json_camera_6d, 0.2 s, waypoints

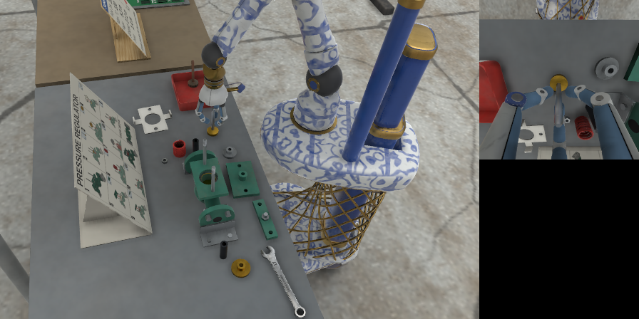R -88 -135 1422, -6 65 76, -24 73 -64, 23, tips 0 -19 147, 17 10 147, -17 10 146. Base. Camera 1063, 7 -65 -76
{"arm": {"position": [-0.088, -0.135, 1.422], "rotation": [0.969, 0.221, -0.113, -0.241, 0.726, -0.644], "gripper": 0.023, "thumb": [0.000, -0.019, 0.147], "index": [0.017, 0.010, 0.147], "middle": [-0.017, 0.010, 0.146]}, "base": [0.000, 0.000, 0.000]}

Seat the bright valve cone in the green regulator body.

{"arm": {"position": [-0.087, -0.132, 1.426], "rotation": [0.969, 0.223, -0.110, -0.240, 0.727, -0.643], "gripper": 0.023, "thumb": [0.000, -0.019, 0.147], "index": [0.017, 0.010, 0.147], "middle": [-0.017, 0.010, 0.146]}, "base": [0.000, 0.000, 0.000]}
